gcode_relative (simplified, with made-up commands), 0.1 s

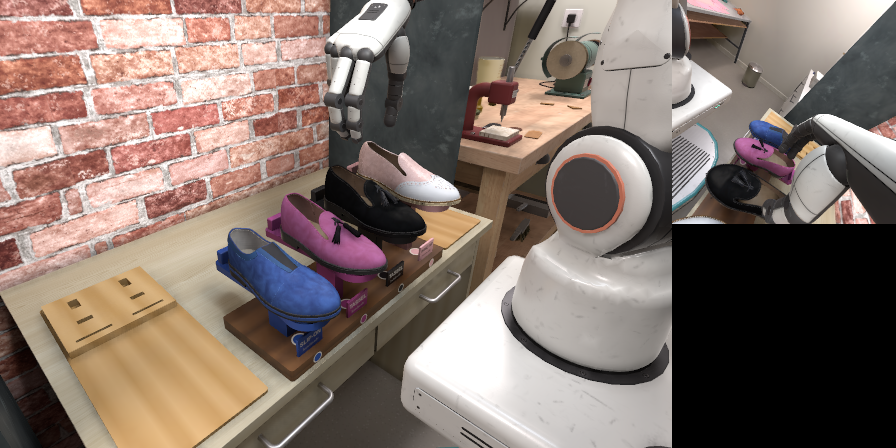R 444 -83 323, 2 -1 -100, 0 100 -1, 84, tips 21 14 177, 34 119 178, 9 119 178, -14 57 94, -30 55 85. Base. Camera 28 453 495, 60 -64 -48, -73 -68 0

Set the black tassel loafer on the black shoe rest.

G91 G1 X2.6 Y-1.6 Z-3.8 A0.0 B0.0 C0.0 S84.1
